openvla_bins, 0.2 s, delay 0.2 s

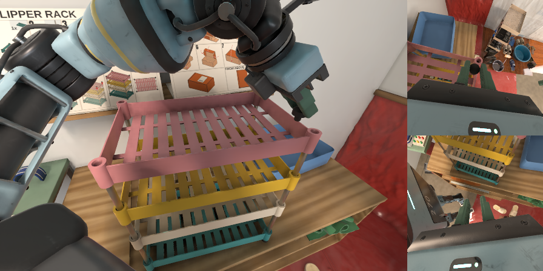R 227 122 131, -42 44 79, 68 -43 60, 24. L 170 -52 293, 67 48 56, 26 56 -78, 23. Base. Head 27 36. Camera 634, 0 -81 -59

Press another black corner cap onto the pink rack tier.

128 128 128 128 128 128 55 137 135 132 128 128 128 1 128 128 128 128 128
